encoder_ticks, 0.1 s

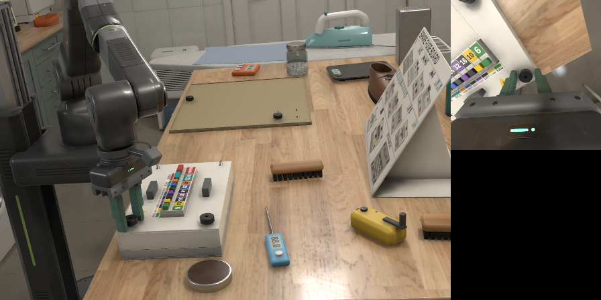R joints 59 57 54 0 69 -32, 337 -598 936, 0 0 -100, -46 -89 0, 36. Torso joints 481. Base. Camera 652 -1546 1460, -12 92 -38, 99 9 -10
2724,2699,2659,2048,2833,1683,36,481,0,0,2048

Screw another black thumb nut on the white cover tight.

2723,2699,2658,2048,2834,1382,36,481,0,0,2048
